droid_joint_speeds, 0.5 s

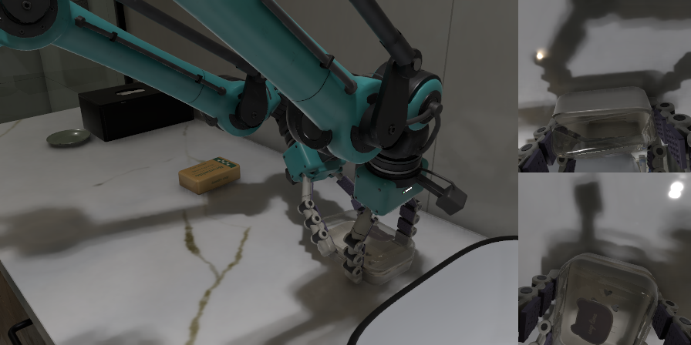R joints -1 53 130 9 81 -88, 708 -131 24, 16 16 -97, -99 6 -15, 90. L joints -6 72 122 46 93 -82, 708 -77 27, -14 -70 -70, 99 -5 -15, 86. Torso joints 126. Camera 198 -495 432, 57 71 -41, 77 -64 -3

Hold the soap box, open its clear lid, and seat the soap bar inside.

[0.01, -0.11, -0.06, -0.01, -0.01, 0.00, 0.05, 0.06, -0.12, 0.18, -0.01, -0.14, -0.22, 0.13, 0.000]
